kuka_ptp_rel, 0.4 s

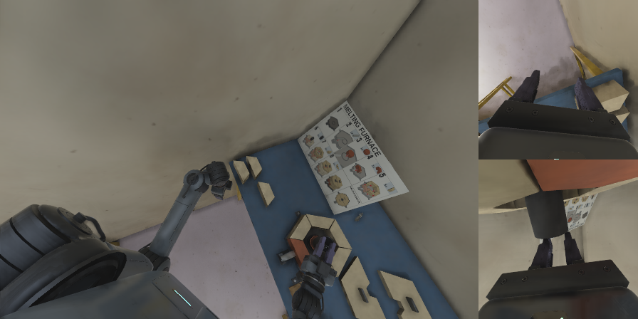R joints -39 0 -2 110 -1 10 -1, 391 -227 152, 99 4 -14, -4 100 0, 26. L joints -12 -8 11 109 -46 -98 -37, 344 223 71, 0 0 -100, 94 34 0, 70. Torso joints 587. Base. Camera 209 35 877, 34 24 -91, 58 -81 0

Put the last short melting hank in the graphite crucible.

R: PTP_REL {A1 1.91, A2 -5.04, A3 -0.27, A4 10.15, A5 5.62, A6 -25.09, A7 -3.57}
R: GRIP(55.0)
L: PTP_REL {A1 0.07, A2 0.00, A3 0.01, A4 -0.03, A5 0.01, A6 -0.02, A7 -0.02}
